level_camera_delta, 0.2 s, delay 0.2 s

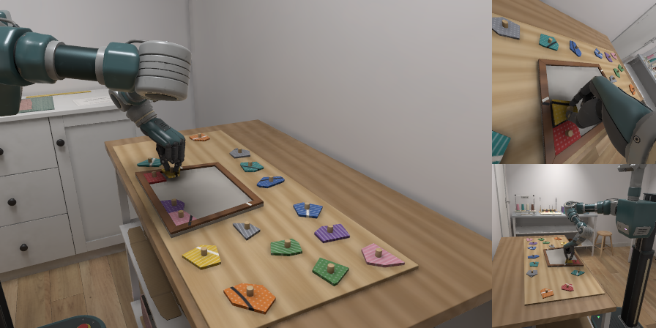R -201 411 992, 0 100 1, 95 0 -31, 3, tips 15 31 124, 16 55 125, 6 44 70, -10 40 62, -21 39 56. Base. Camera 460, 0 38 93, 100 1 0

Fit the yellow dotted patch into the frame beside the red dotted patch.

R498507500501501500497t500503500i500497499m500500500r500500500l500500500
